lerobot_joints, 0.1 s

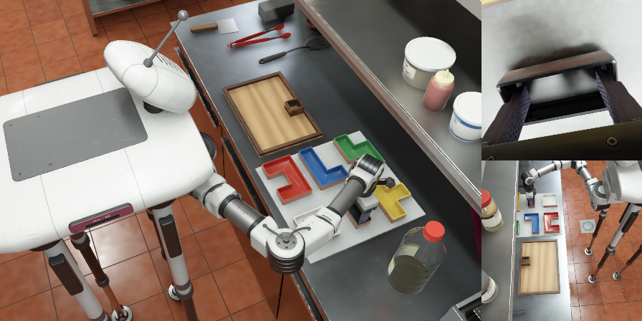R joints 77 96 -91 105 -85 88 28, 690 -200 30, 0 0 -100, 1 -100 0, 72. Torso joints 629. Base. Camera 41 -814 1352, 24 56 -79, 92 -40 -1
{"j1.pos": 76.5, "j2.pos": 95.7, "j3.pos": -90.9, "j4.pos": 105.2, "j5.pos": -84.8, "j6.pos": 87.9, "j7.pos": 28.2, "grip.pos": 65, "t1.pos": 629.3, "forward.pos": 0.0, "left.pos": 0.0, "turn_left.pos": 0.0}

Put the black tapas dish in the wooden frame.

{"j1.pos": 76.4, "j2.pos": 95.5, "j3.pos": -91.0, "j4.pos": 105.2, "j5.pos": -85.0, "j6.pos": 87.8, "j7.pos": 28.2, "grip.pos": 81, "t1.pos": 629.2, "forward.pos": 0.0, "left.pos": 0.0, "turn_left.pos": 0.0}
